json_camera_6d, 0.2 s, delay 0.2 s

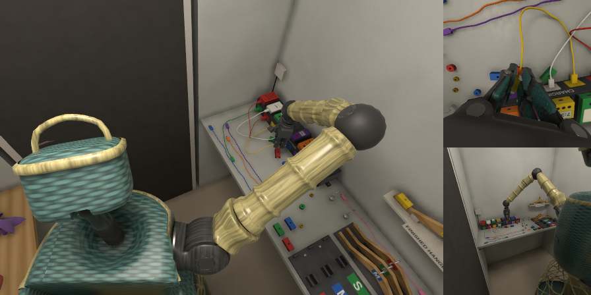R 281 -21 1328, -6 59 81, 6 -81 59, 13. Base. Camera 1180, 6 -58 -81
{"arm": {"position": [0.281, -0.021, 1.328], "rotation": [-0.996, -0.083, -0.019, 0.056, -0.806, 0.589], "gripper": 0.013}, "base": [0.000, 0.000, 0.000]}

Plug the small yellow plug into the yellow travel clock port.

{"arm": {"position": [0.270, -0.070, 1.367], "rotation": [-0.964, 0.176, -0.199, -0.258, -0.795, 0.549], "gripper": 0.000}, "base": [0.000, 0.000, 0.000]}
